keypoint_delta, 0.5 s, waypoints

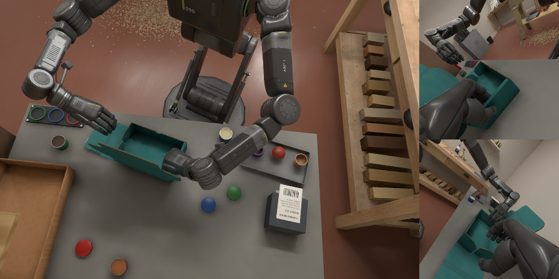R -310 877 414, 25 96 -12, 91 -28 -31, 49, tips 15 15 124, 21 79 126, 4 79 125, -12 79 122, -27 82 109. L -69 957 296, -12 99 4, 80 12 -59, 2, tips 19 -40 124, 21 -60 126, 3 -55 125, -12 -52 121, -28 -53 109. Base. Camera 1009, 4 92 38, 100 -4 0

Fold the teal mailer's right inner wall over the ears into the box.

R408522549560493482549455473t500499500i500500500m500500500r500501500l500500500 L528516491460493516468489510t501468484i499521492m501509496r501504498l500500500 B500500500
